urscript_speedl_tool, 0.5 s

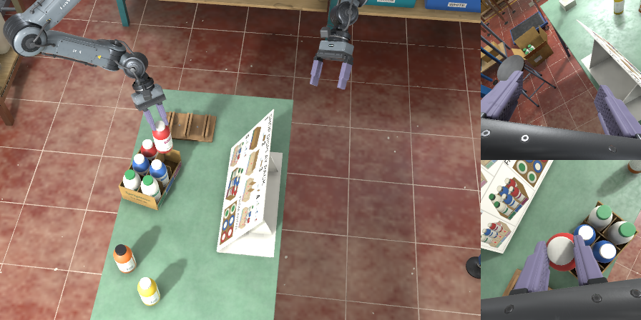R -292 1575 1150, 28 83 -49, -87 0 -50, 33. L 239 1383 1155, -24 55 -80, -69 48 54, 94. Base. Camera 1857, -1 84 54, 100 2 0

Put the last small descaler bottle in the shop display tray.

speedl(in_tool([-0.085, 0.001, 0.124, 0.01, 0.01, -0.01]), a=5) # right
rq_move(255) # right
speedl(in_tool([0.000, 0.000, 0.000, 0.00, 0.00, 0.00]), a=5) # left
rq_move(0) # left
set_base([0.000, 0.000, 0.000])
